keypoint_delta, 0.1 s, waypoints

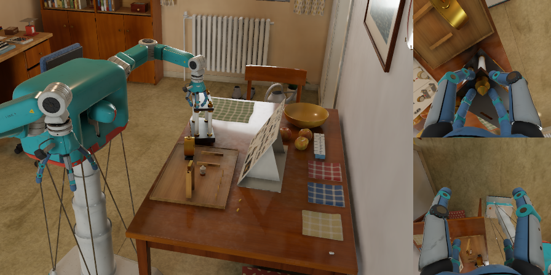R -362 639 959, -1 100 0, -45 -1 89, 126, tips 0 -73 123, 72 0 123, 0 72 123, -72 0 123. L -35 882 1952, -1 100 1, -100 -1 -8, 37, tips 0 25 123, 25 0 123, 0 -26 123, -25 0 123. Base. Camera 1847, 1 48 88, 100 -2 0

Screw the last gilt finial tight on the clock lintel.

R500500500 L500497501514500460486500539t500500500i500500500m500500500r499500500 B500500500
